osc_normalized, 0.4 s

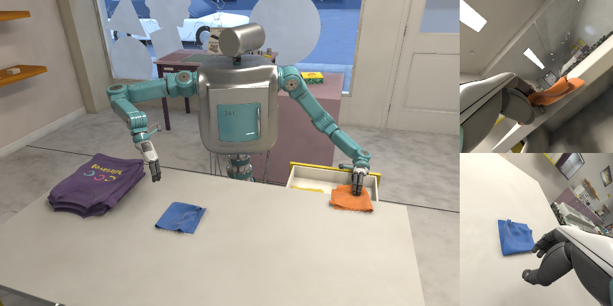R 471 -351 937, 0 0 -100, 91 41 0, 40, tips 15 19 124, 22 74 125, 4 74 125. L 481 453 806, 71 -27 -66, -61 24 -75, 0, tips 17 -41 122, 22 -56 125, 5 -56 124. Base. Camera 1570 -64 1618, -88 1 -48, 3 100 -4

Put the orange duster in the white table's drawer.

[0.000, 0.000, 0.000, 0.000, 0.000, 0.000, 0.17, 0.000, 0.000, 0.000, 0.000, 0.000, 0.000, 0.000, 0.000, 0.000, -0.127, 0.041, -0.036, 0.048, 0.141, -0.001, 1.00, 0.000, 0.000, 0.000, 0.000, 0.000, 0.000, 0.000, 0.000, 0.000, 0.000, 0.000, 0.000]
